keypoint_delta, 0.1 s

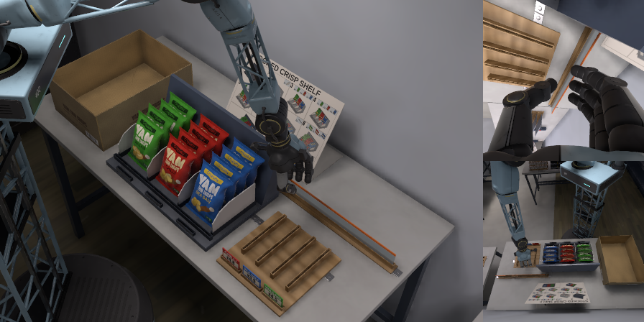R 161 1317 1192, 28 96 3, 43 -16 89, 22, tips 0 -24 176, 30 21 178, 0 21 178, -30 21 178. Base. Camera 1472, 0 72 70, 100 0 0

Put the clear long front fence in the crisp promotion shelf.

R553517497481504508485506496t500500500i500500500m500501500r500501500 B500500500
